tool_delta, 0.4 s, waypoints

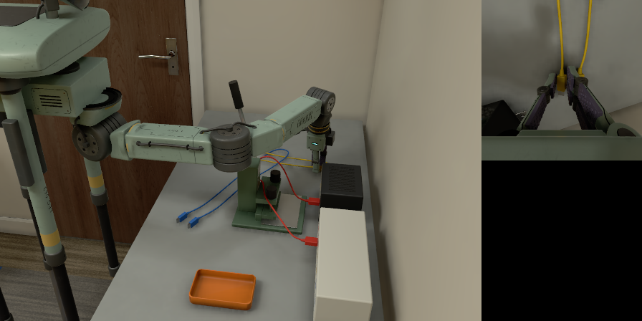R 239 791 1293, 7 98 18, 37 -20 91, 18. Base. Camera 815, 0 51 86, 100 1 0

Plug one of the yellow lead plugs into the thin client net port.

R500503504520500500500 B500500500
